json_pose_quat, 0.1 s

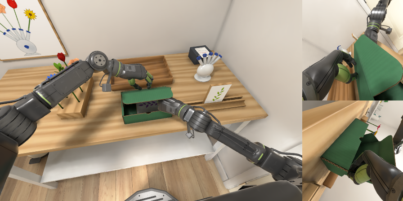R 518 -169 887, 95 -18 -27, 18 98 -4, 0, tips 15 30 123, 21 43 123, 5 42 121, -10 43 56, -22 42 51. L 544 -76 945, 14 -31 -94, 6 95 -30, 23, tips 14 -28 125, 24 -65 125, 6 -66 125, -10 -41 66, -22 -39 59. Base. Camera 98 -17 1384, 63 -13 -77, -20 -98 0
{"right": {"position": [0.518, -0.169, 0.887], "rotation": [0.600, 0.060, 0.795, -0.068], "gripper": 0.000, "thumb": [0.015, 0.030, 0.123], "index": [0.021, 0.043, 0.123], "middle": [0.005, 0.042, 0.121], "ring": [-0.010, 0.043, 0.056], "little": [-0.022, 0.042, 0.051]}, "left": {"position": [0.544, -0.076, 0.945], "rotation": [0.073, 0.020, 0.985, -0.156], "gripper": 0.023, "thumb": [0.014, -0.028, 0.125], "index": [0.024, -0.065, 0.125], "middle": [0.006, -0.066, 0.125], "ring": [-0.010, -0.041, 0.066], "little": [-0.022, -0.039, 0.059]}, "base": [0.000, 0.000, 0.000]}

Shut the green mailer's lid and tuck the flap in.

{"right": {"position": [0.519, -0.170, 0.886], "rotation": [0.599, 0.060, 0.796, -0.069], "thumb": [0.018, 0.046, 0.118], "index": [0.019, 0.036, 0.119], "middle": [0.005, 0.038, 0.118], "ring": [-0.010, 0.044, 0.057], "little": [-0.022, 0.041, 0.051]}, "left": {"position": [0.544, -0.076, 0.944], "gripper": 0.016, "thumb": [0.015, -0.034, 0.125], "index": [0.024, -0.061, 0.125], "middle": [0.006, -0.062, 0.125], "ring": [-0.010, -0.040, 0.065], "little": [-0.021, -0.039, 0.059]}}
